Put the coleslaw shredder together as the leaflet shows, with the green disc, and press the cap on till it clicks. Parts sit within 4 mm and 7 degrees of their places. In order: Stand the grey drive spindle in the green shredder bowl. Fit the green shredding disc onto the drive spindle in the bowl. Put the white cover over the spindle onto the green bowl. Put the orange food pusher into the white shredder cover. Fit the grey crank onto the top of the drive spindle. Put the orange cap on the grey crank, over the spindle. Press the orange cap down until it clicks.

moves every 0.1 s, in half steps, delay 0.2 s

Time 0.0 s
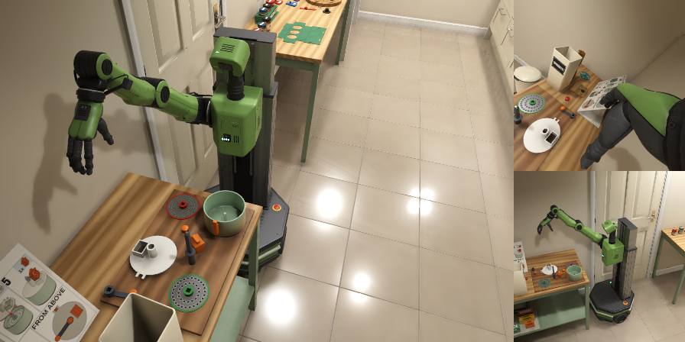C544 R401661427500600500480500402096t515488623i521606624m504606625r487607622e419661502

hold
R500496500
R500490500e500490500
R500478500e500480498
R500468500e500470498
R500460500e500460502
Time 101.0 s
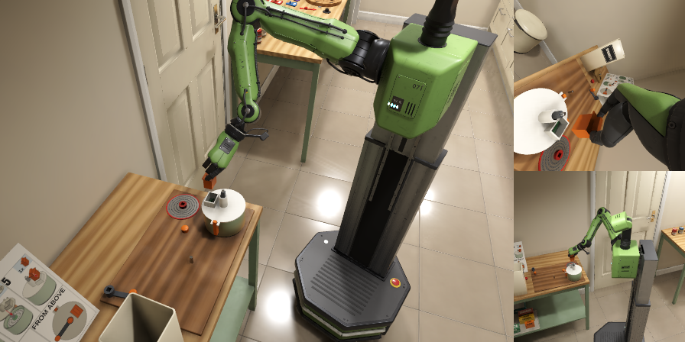C544 R467700453449585511474497403016t514525624i515567625m506545563r490543556e493603520

hold
R500504498t500507499m500500501r500500501
R500518500e499512492
R500534500e499530494
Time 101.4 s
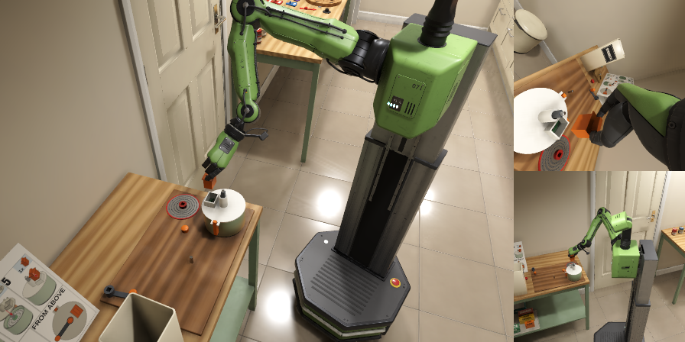C544 R467700454449585511474497403017t515524624i516567625m506545563r490543556e493603520

R500544500e499540494
R500544500e500542498
R500534500e500534498
R502516500e500518500
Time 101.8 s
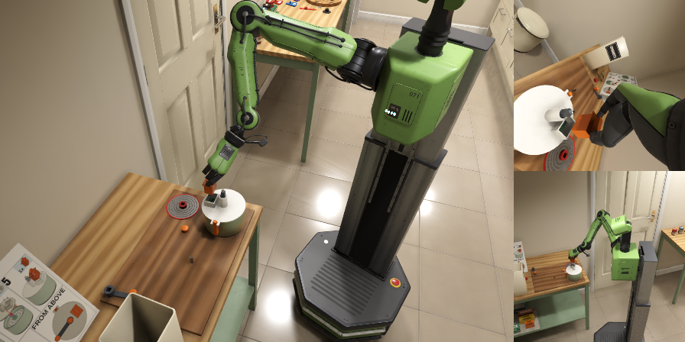C544 R467708454449585512474498403017t514524624i516567625m506545563r490543557e493609519

hold
hold
hold
R500500500
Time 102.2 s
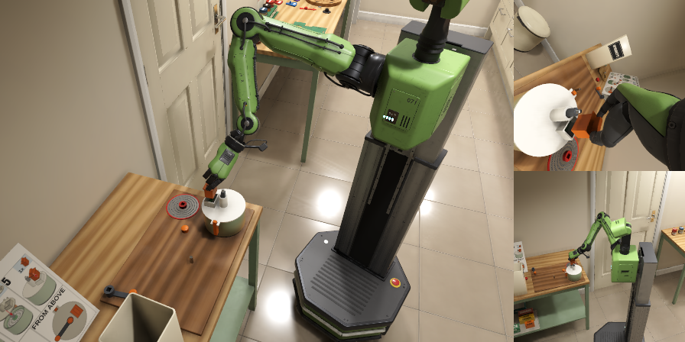C544 R467711454449585512474498403017t514524624i516567625m506545563r490543557e493613519

hold
R500508500e499508496
R500522500t501508498i500492498e499520496
R500530500e499528496
R500524498500500500500e500524498
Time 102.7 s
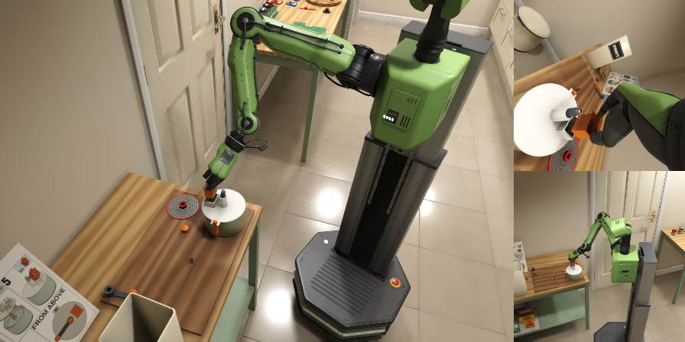C544 R467711454449585511474497403017t514524624i516567625m506545563r490543557e493614520

hold
hold
hold
hold
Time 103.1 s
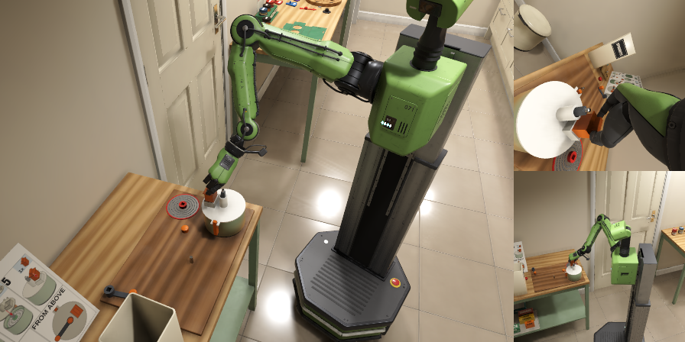C544 R467716453449585512474497403017t514524624i515567625m506545563r490543557e493618519

hold
R500504500
R500514500e500514500
R502530500e500532502
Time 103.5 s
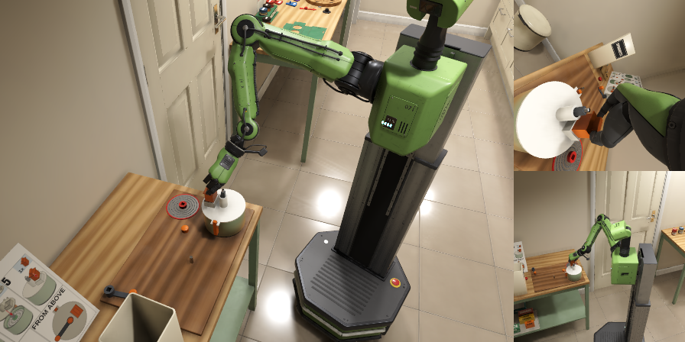C544 R467716453449585512474498403017t514524624i515567625m506545563r490543557e493618519

R502540500e500542500
R500538500e500538498
R500528498e500528498
hold
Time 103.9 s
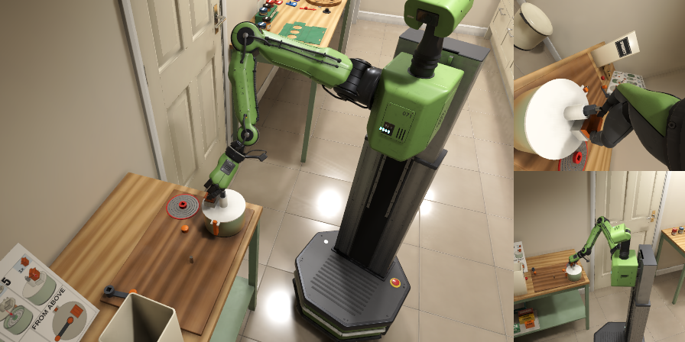C544 R467722454449585512474498403017t514524624i515567625m506545563r490543557e493624519

Rt501508499
Ri502491498
Ri501492498
Ri502491498
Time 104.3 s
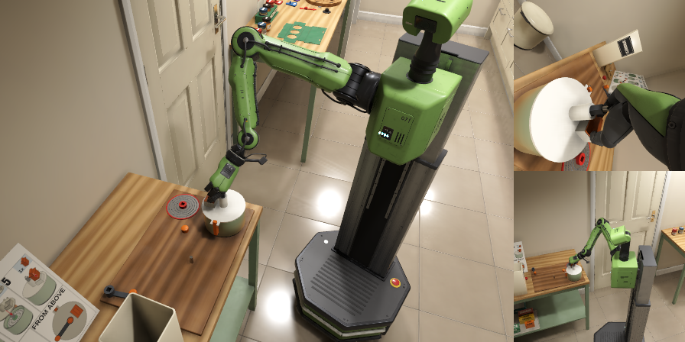C544 R467725453449585512474497403017t514524624i515567625m506545563r490543557e493627519

Rt501506499i501494499
Rt500501500i500498500
Rt500499500i500501500
Rt500497500i500502500
Rt500496500i500504500
Rt500494500i500507500m500500501r500500501
Rt501492500i500510500m500499505r500498504
Rt502492500m500500506r500497506
Rt501496500i500503500m500500506r500498507
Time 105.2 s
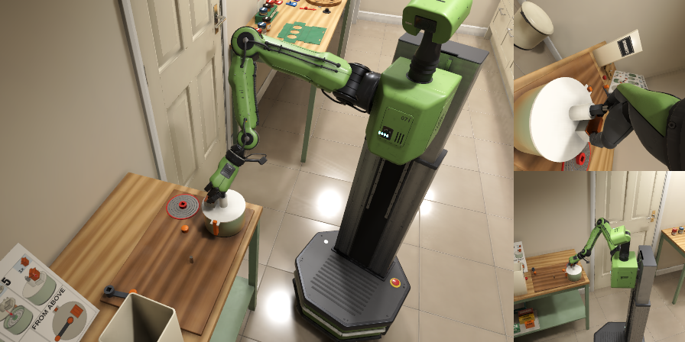C544 R467725453449585512474498403023t513521624i515572625m506545564r490543557e493627519

Rt500501500m500499505r500499505
R500500500t500502500i500499500m500499504r500500503
Ri500499500m500499503
Rr500500501
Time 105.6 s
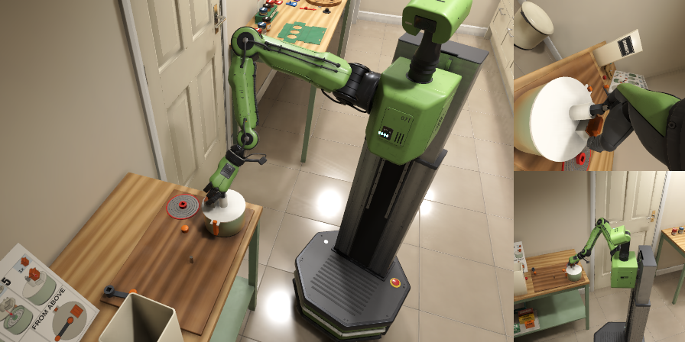C544 R467725453449585512474498403032t515514624i515578625m506545571r490540564e493627519

Rm500500501
hold
R500498500
R500486500e500488500
R502470500e500470498
R502462500e500462500
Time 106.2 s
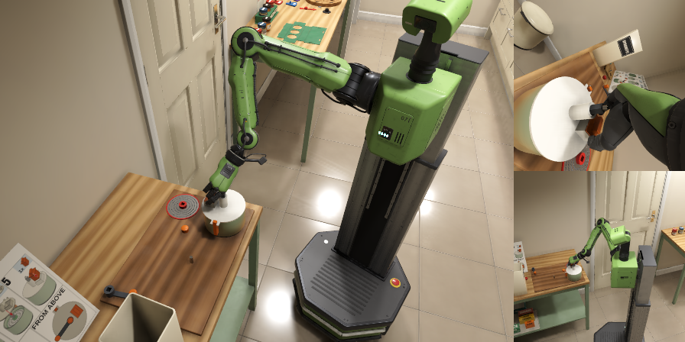C544 R467725453449585512474497403030t515516624i515578625m506544574r490540566e493627519

R502466502e500468502
R500480502e500482502
Re500494500
hold
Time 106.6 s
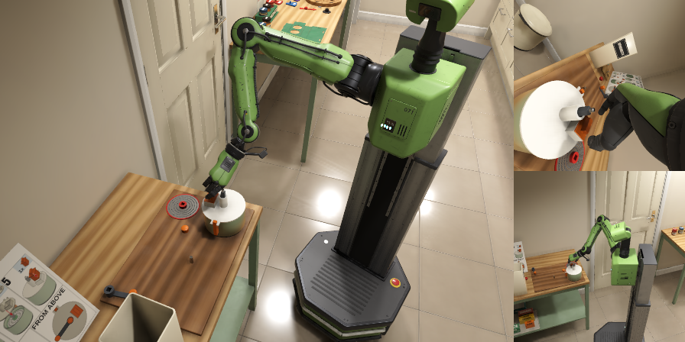C544 R467717454449585512474498403030t515516624i515578625m506544574r490540566e493621519

hold
hold
hold
R500500500t500499501i500502501m500500502
Rt500492502i502510502m499502516
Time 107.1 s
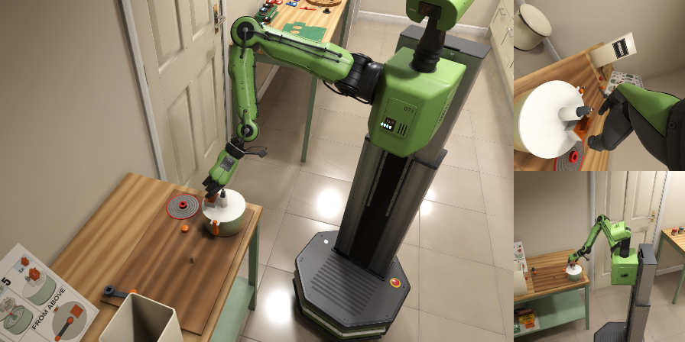C544 R467717454449585512474498403030t515516624i515578625m506544574r490540566e493620519

Rt500482501i504517501m498514536
Rt500476498i506522498m499545546
Rt500480497i506517498m501559534
Ri505511497m502543514
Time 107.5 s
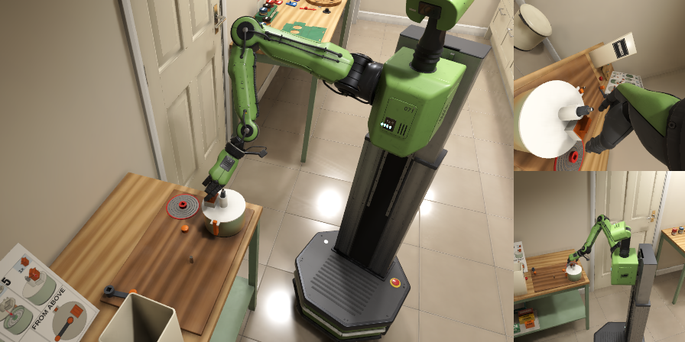C544 R467717454449585512474498403051t515504626i518591627m505549601r490540566e493620519

Rm502524502
hold
Rm500505500
R488510512502504502500t500512502i501495500m500491500
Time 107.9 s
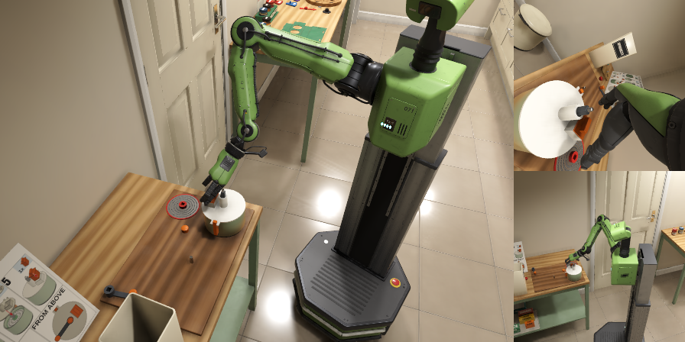C544 R467717454449585512474498403096t515488623i523602626m506603626r490540566e493620519

R463528539504510501500t500517502i501491500m500489500
R443544563504514501500t500515501m500489500
R437546575504516501500t500510499m500489499
R439544576506518501500t500502500i500494499m500495500
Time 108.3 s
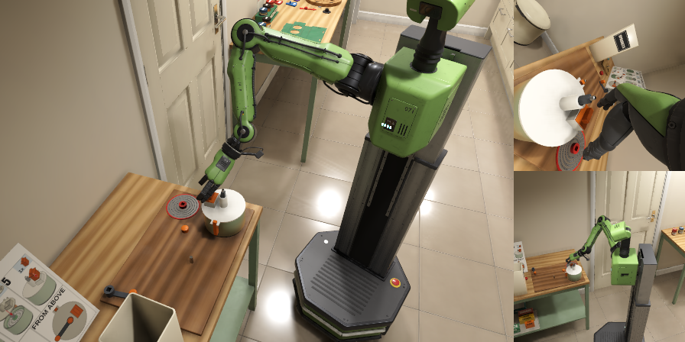C544 R462721459449585516469499405079t515501625i524593627m507596626r490540566e493622521

R441540576506518501500t500503500i500497500m500495500
R443536576506516501500i500497500m500497500
R444534582506516501500t500501500i500501500m500499500
R445532585504516501500t500506500i499498500m500497500r500500499
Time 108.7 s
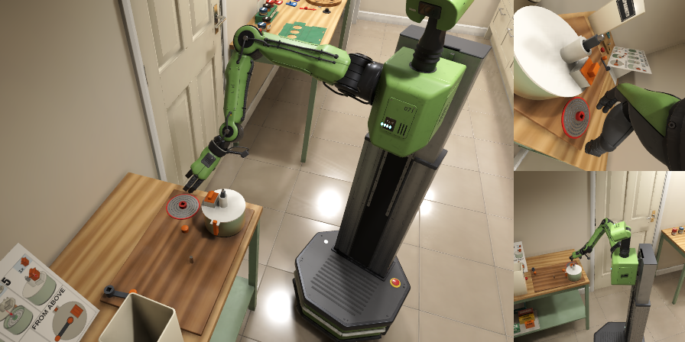C544 R449731476452584525458503409067t515506625i524588626m506589626r490540566e495630530

R447528587504514499500t500499500i500501500m500499500r500500501
R452522584504514499500t500506500i500498500m500496500r500500499
R459514575504512499500t500498500i500498500m500500499r500500501
R472510556502510500500m500501500
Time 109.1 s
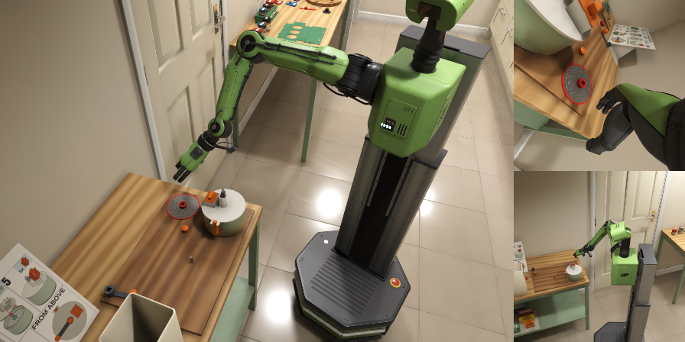C544 R437737495455583533448506415063t515509625i524588626m506586625r490540566e498636535

R487504527m500501500
R497500507
hold
hold
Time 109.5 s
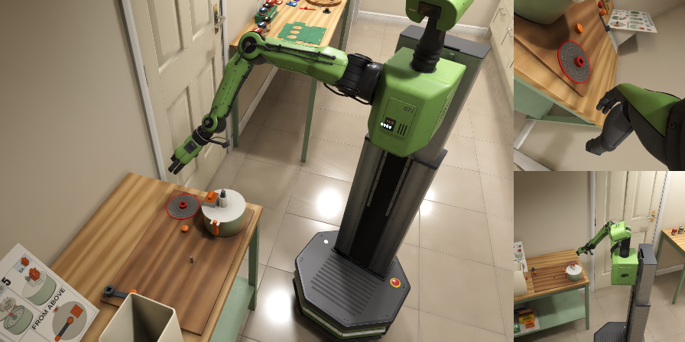C544 R432739505458583537443507418063t515508625i524586626m506586625r490540566e499639538

B502500501
B510500507
B522500515
B534501524
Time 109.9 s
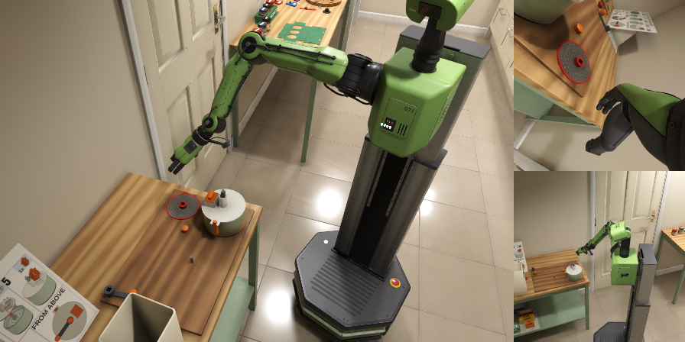C544 R432739504457583537443507418063t515508625i524586626m506586625r490540566e499639537

R496504491 B544501531
R499502492 B553502536
B559502539
B563502542
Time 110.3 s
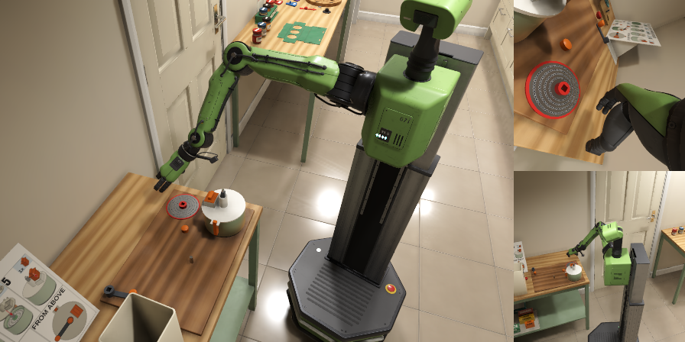C544 R422739477455583533450507414063t515508625i524586626m506586625r490540566e488639519

B565503543
B564503544
B561502541
B556502536
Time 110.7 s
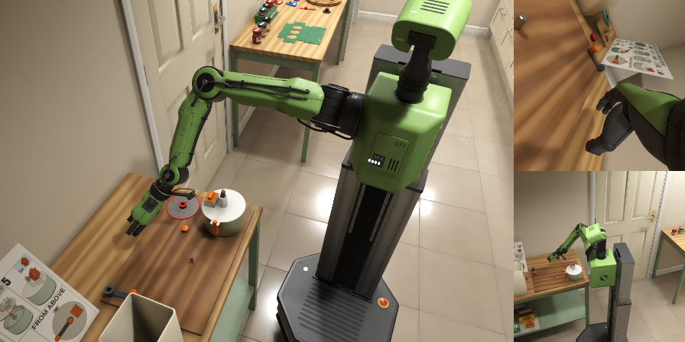C544 R409739428451583527462507408063t515508625i524586626m506586625r490540566e470639480

B548502533
B539501526
B528501517
R501498506 B517500510
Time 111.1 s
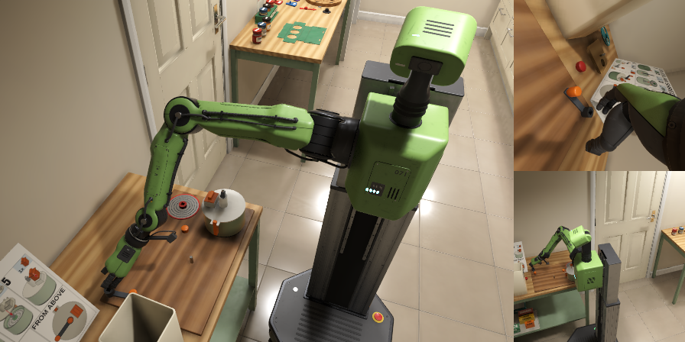C544 R404739386448583522472508404063t515508625i524586626m506586625r490540566e458638442

hold
hold
R501496504
hold
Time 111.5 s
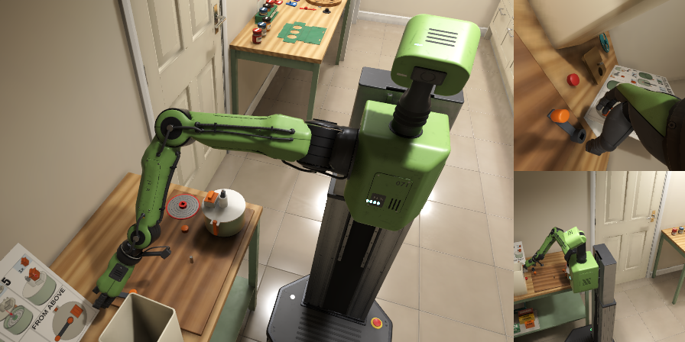C544 R403739376448583521474508404063t515508625i524586626m506586625r490540566e455638429

hold
hold
hold
hold
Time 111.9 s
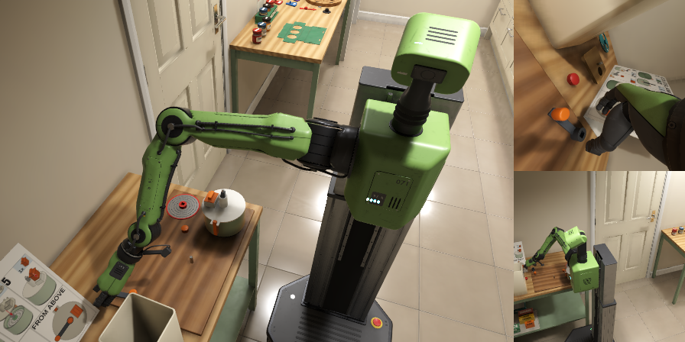C544 R403739377447583520474507404063t515508625i524586626m506586625r490540566e455639430

R500502500
R500514500e500514500
R500530500e500530500
R500538500e500538500
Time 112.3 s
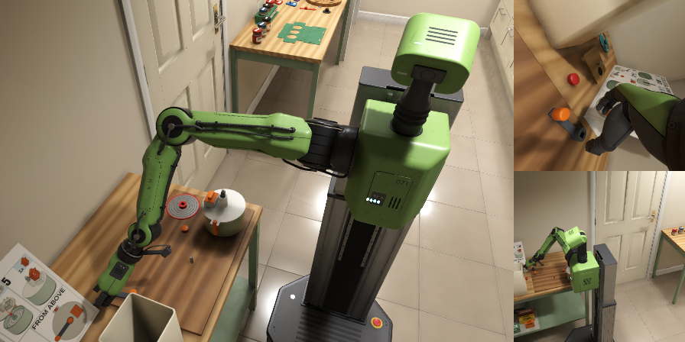C544 R403739377447583520474507404063t515508625i524586626m506586625r490540566e455639430

R500536498e500536498
R500522498e500522498
hold
hold
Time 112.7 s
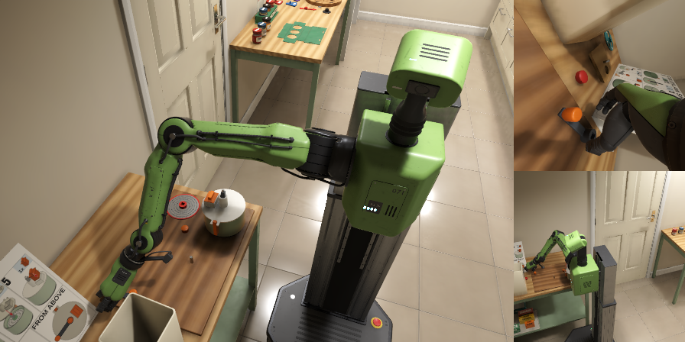C544 R403747377447583520474507404063t515508625i524586626m506586625r490540566e455646430

hold
hold
hold
R487508517495494493500t500504500i500497500m500495500
R475516531490488488500
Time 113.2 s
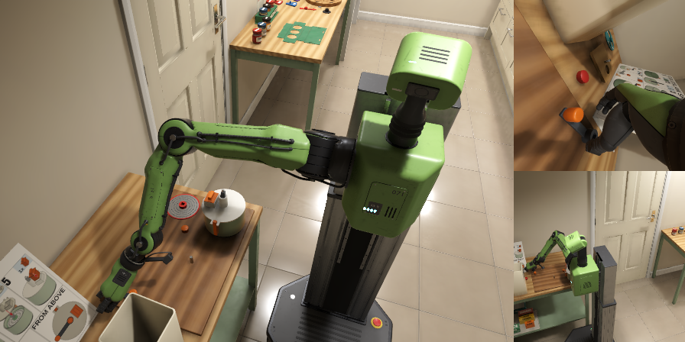C544 R403747377447583520474507404063t515508625i524586626m506586625r490540566e455647430

R480518532488488490500i500497500m500495500
R492518522489492496500t500504500i500496500m500495500
R499512508i500496500m500495500
Rt500504500i500496500m500495500
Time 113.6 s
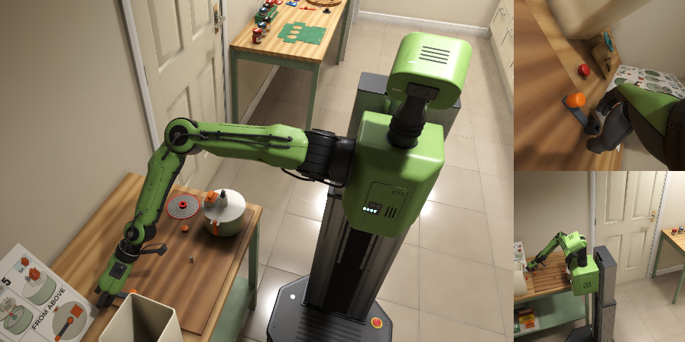C544 R399750381452587512481503402056t515511625i523583626m506581625r490540566e457653439

Rt500504500i500495500m500495500
R500500500500500500500t500504500i500495500m500495500
Rt500504500i500494500m500495500
Rt500505500i500494500m500495500
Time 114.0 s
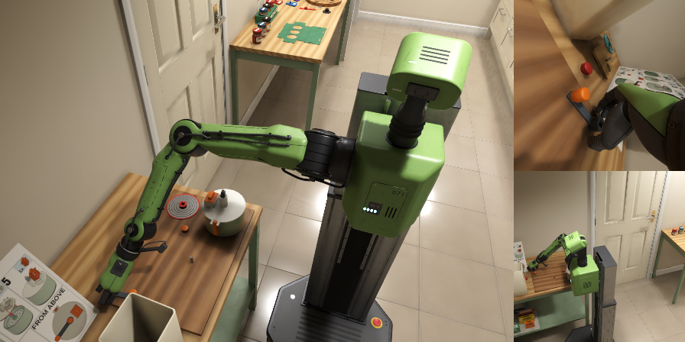C544 R399751382452587509482501402046t515515625i523578626m506575625r490540566e458657442

Rt500505500i500493500m500495500
Rt500505500i500493500m500495500
Rt500505500i500493500m500495500
Rt500505500i500493500m500495500
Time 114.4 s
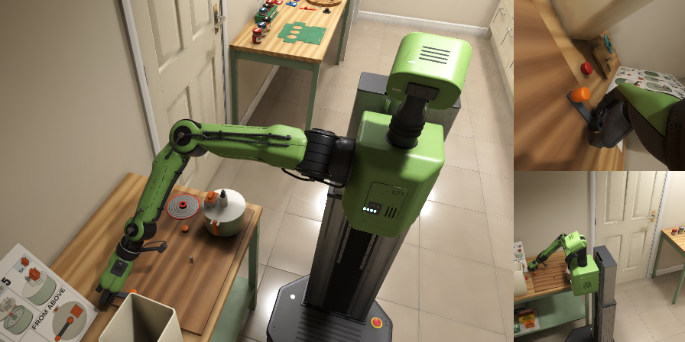C544 R399751382452587509482500402034t515521625i523571626m506569625r490540566e458657442

Rt500506500i500493500m500495500
Rt500501500i500493500m500499500
Rt500505499i500497499m500498499r500500499
Rt501513497i499495498m500495498r500500498
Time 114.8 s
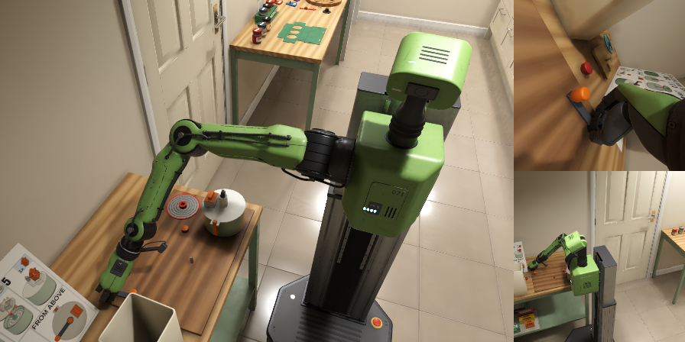C544 R399751382452587509482500402023t515525625i524563626m506564626r490540566e458657442

Rt502520495i499493497m500492497r500500497
Rt501515496i499494497m500494497r500500497
Rr500500497
Rt501513497r500500497
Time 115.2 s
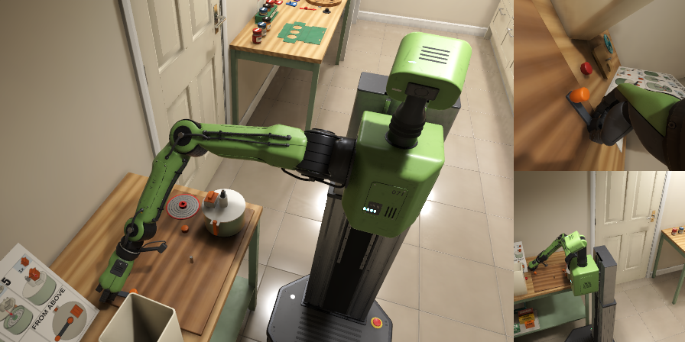C544 R399751382452587509482500402021t515526625i524562626m507563625r490540565e458657442

R500498500m499494498r500500497
R500492500e500492500
R500478500r500501497e500480502
R500462500e500464500
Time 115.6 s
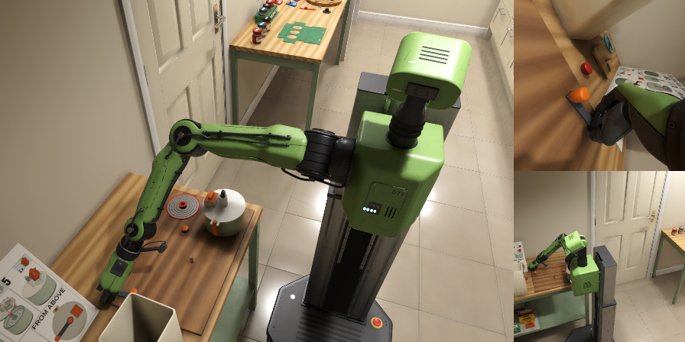C544 R399751382452587509482501402021t515527625i524562625m507563625r490540561e458657442

R502450500e497450494
R502442502r500501498e494442489
R502444502e496446491
R503448504e499452496
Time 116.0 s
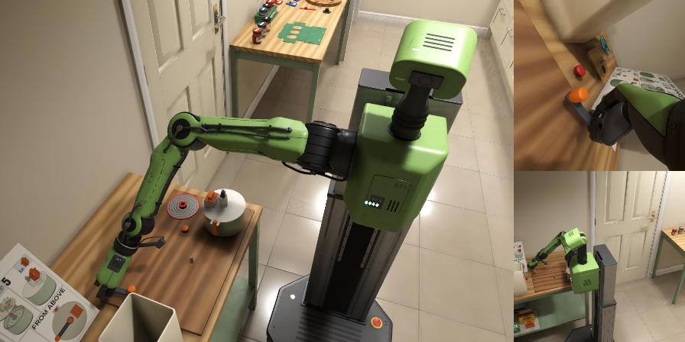C544 R399744382452587509482501402021t515527625i524562625m506563625r490541558e458650441

R505450505r500501499e500456500
R505452505e500456500
R505450503e500456500
R505450503e500456500
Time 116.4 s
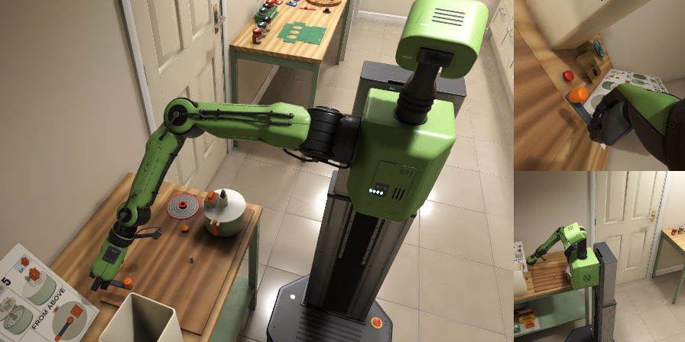C544 R399734382452587510482501402021t515527625i524562625m506563625r490542556e458639440

R503456504e503462506
R503470504e504476511
hold
hold
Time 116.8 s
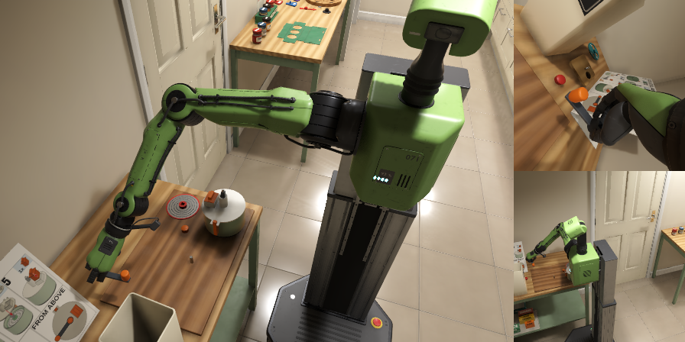C544 R399724382452587510482501402021t515527625i524562625m506563625r490543556e458629441

hold
hold
hold
R502498500 B499500499
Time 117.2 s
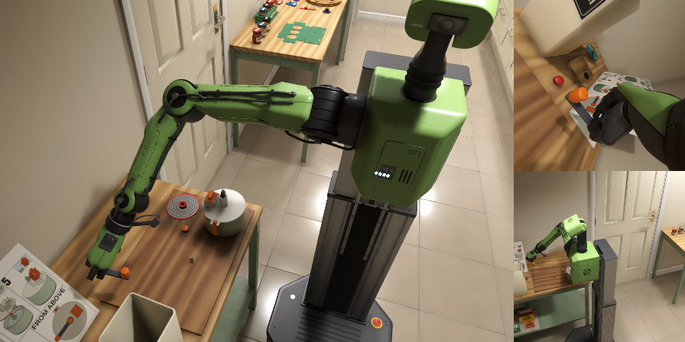C544 R399723383452587509482500402021t515527625i524562625m506563625r490543556e459628442

B493500496
B482500491
B470500484
B459501478
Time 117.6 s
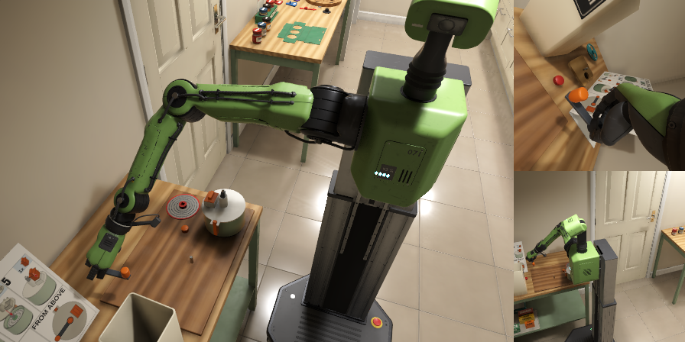C544 R399723383452587510482501402021t515527625i524562625m506563625r490543556e459628443

R501496508 B449501472
R501498506 B443502471
B438502469
B435502468
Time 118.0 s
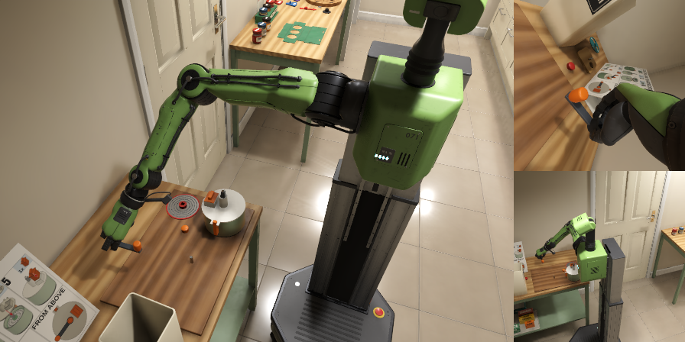C544 R403723410452587512476501403021t515527625i524562625m506563625r490543556e466628466

B434502468
B437502469
B441502471
B447502475
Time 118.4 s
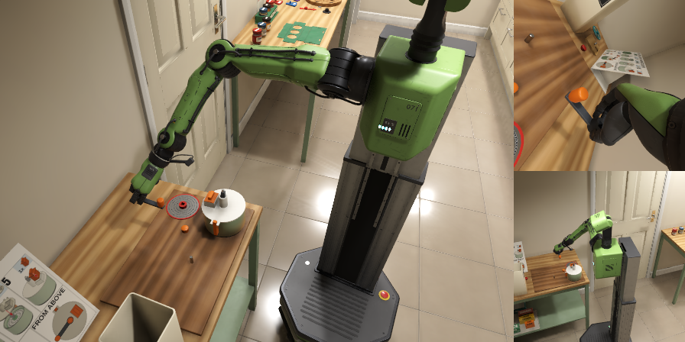C544 R412723454454587517467501406021t515527625i524562625m506563625r490543556e480628503

B456501480
B467501485
R499500494 B478501490
B490500495
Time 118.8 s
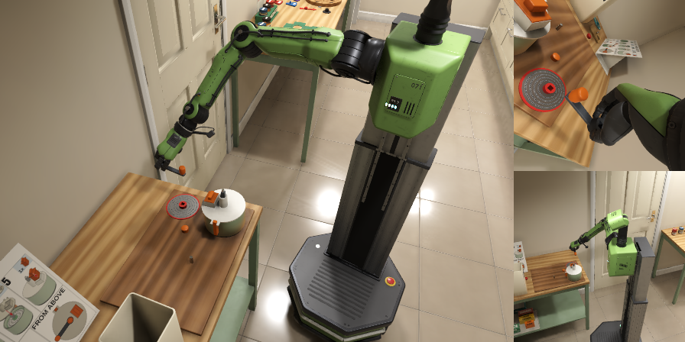C544 R423723490455587520460500408021t515527625i524562625m506563625r490543556e495629533

hold
hold
R486470466500502500500 B500500500
R476440437498502500500
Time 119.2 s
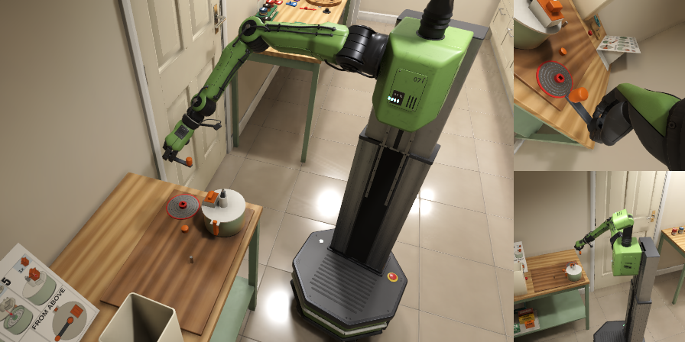C544 R427723498455587521458500409021t515527625i524562625m506563625r490543556e499628541

R480432416496502499500t502514496i498493498
R491442408
R505452404498500498500
R520462401495498497500
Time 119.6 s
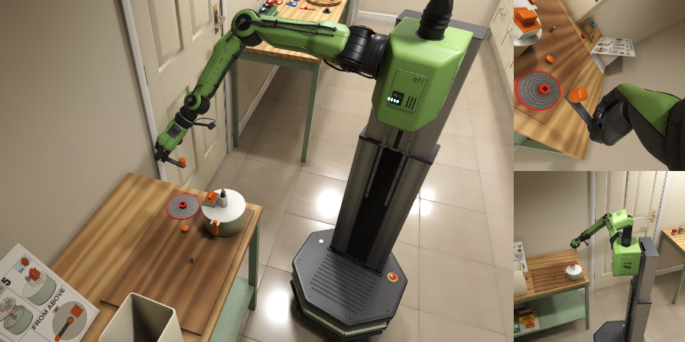C544 R423713487456587520457499410021t515527625i524562625m506563625r490543556e493618532

R539472405495496497500
R557482410498496498500t501513497
R573492423498494498500
R586500435500492498500t501514496i499492498m500493497
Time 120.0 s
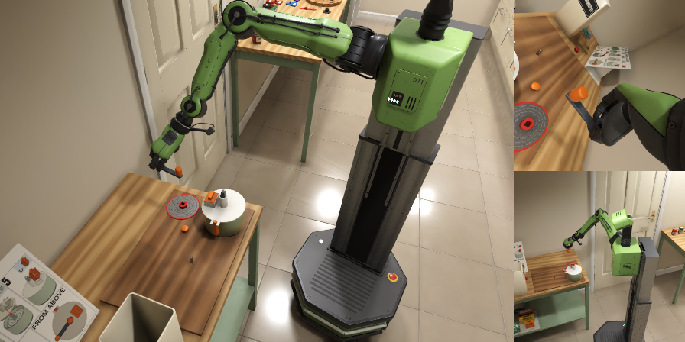C544 R427705466457589518458498409020t516527624i523562625m506563625r490543556e488607516

R596504456500492500500t501515496i499491498
R604506477502492502500t501517495m500492497
R609502494502490502500t501518495i499490497
R608498502502488502500
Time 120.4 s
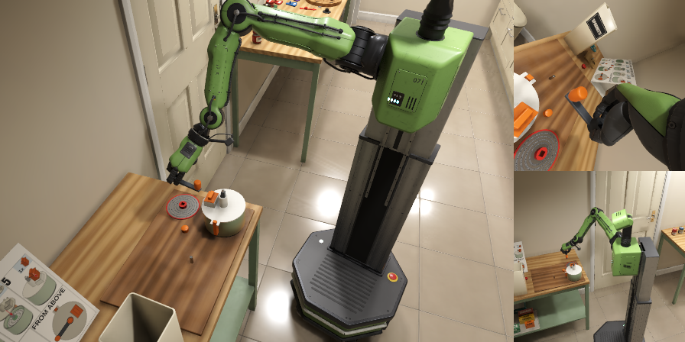C544 R444705452457589515462498408020t516527624i523562626m506563625r490543556e487601507

R601494506502486502500
R591492506500486500500
R567498500499486494500t501515496i498492498m500493498
R541504492498488490500t501513497i498493498m500494498
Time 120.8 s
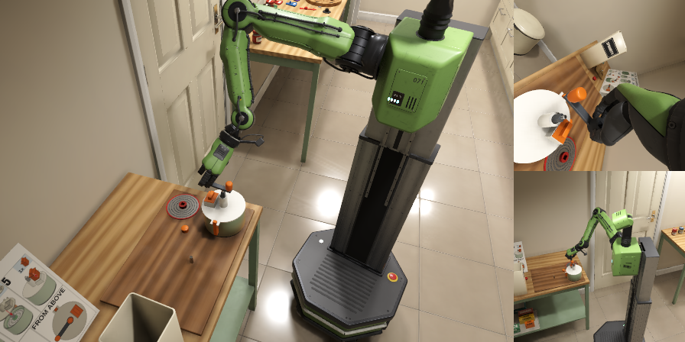C544 R467704451454588513470499405020t515527624i524562626m506563625r490543556e488604514

R519504492499492492500
hold
hold
R500500500
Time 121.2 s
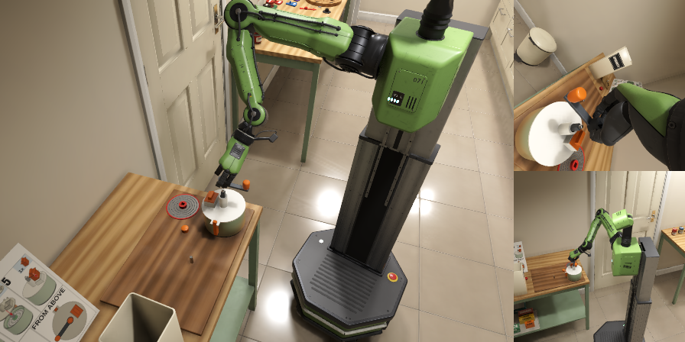C544 R478704451457590508478499402020t515527624i524562626m506563625r490543556e489608520

hold
hold
R498508500499500496500
R496514503499500492500
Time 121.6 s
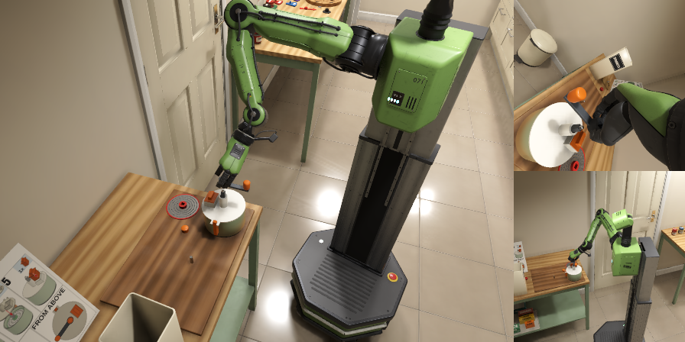C544 R478704450457590508478499402021t515527624i523562626m506563625r490543556e489608520

R498510502499500492500
R500504500
hold
hold
